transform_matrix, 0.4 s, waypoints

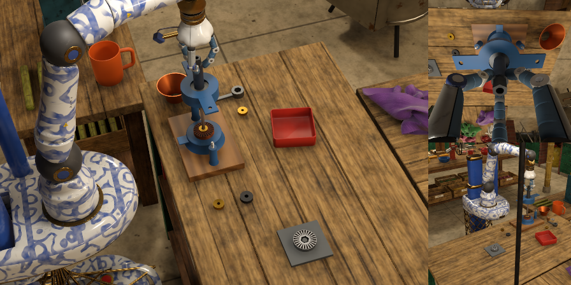R 450 128 1108, 1 1 -100, 48 88 1, 19, tips 0 -18 145, 16 9 145, -14 8 145. Base. Camera 179 -1192 2295, 15 66 -74, 96 -27 -5
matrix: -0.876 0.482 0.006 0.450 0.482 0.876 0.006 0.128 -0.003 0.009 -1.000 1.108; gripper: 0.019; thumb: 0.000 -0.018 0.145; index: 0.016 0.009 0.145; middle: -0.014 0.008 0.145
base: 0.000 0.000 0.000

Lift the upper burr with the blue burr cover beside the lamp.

matrix: -0.876 0.482 0.004 0.486 0.482 0.876 0.006 0.084 -0.001 0.007 -1.000 1.126; gripper: 0.004; thumb: 0.000 0.005 0.132; index: -0.013 -0.009 0.124; middle: 0.014 -0.008 0.124
